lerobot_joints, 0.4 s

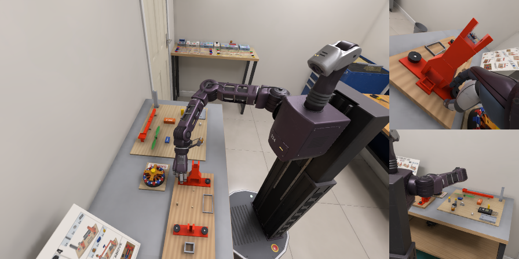R joints 88 35 -111 90 112 -34 -38, 506 -37 897, 0 1 -100, 21 98 1, 30, tips 14 20 105, 20 60 105, 6 66 106, -8 33 56, -17 33 50. Torso joints 687. Base. Camera 576 437 1614, -17 -73 -66, -98 19 4
{"j1.pos": 87.7, "j2.pos": 34.8, "j3.pos": -111.4, "j4.pos": 89.6, "j5.pos": 111.9, "j6.pos": -34.4, "j7.pos": -38.2, "grip.pos": 38, "thumb_x.pos": 13.7, "thumb_y.pos": 20.0, "thumb_z.pos": 104.6, "index_x.pos": 19.9, "index_y.pos": 59.8, "index_z.pos": 105.3, "middle_x.pos": 6.5, "middle_y.pos": 66.4, "middle_z.pos": 106.1, "ring_x.pos": -7.9, "ring_y.pos": 33.4, "ring_z.pos": 55.7, "little_x.pos": -17.4, "little_y.pos": 32.9, "little_z.pos": 50.4, "t1.pos": 686.9, "forward.pos": 0.0, "left.pos": 0.0, "turn_left.pos": 0.0}

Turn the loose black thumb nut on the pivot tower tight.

{"j1.pos": 85.6, "j2.pos": 30.2, "j3.pos": -108.1, "j4.pos": 81.4, "j5.pos": 114.2, "j6.pos": -37.7, "j7.pos": -41.3, "grip.pos": 33, "thumb_x.pos": 13.2, "thumb_y.pos": 19.6, "thumb_z.pos": 104.6, "index_x.pos": 19.2, "index_y.pos": 58.4, "index_z.pos": 104.9, "middle_x.pos": 4.7, "middle_y.pos": 58.4, "middle_z.pos": 104.8, "ring_x.pos": -7.9, "ring_y.pos": 33.4, "ring_z.pos": 54.9, "little_x.pos": -17.2, "little_y.pos": 32.9, "little_z.pos": 50.5, "t1.pos": 686.9, "forward.pos": 0.0, "left.pos": 0.0, "turn_left.pos": -0.1}
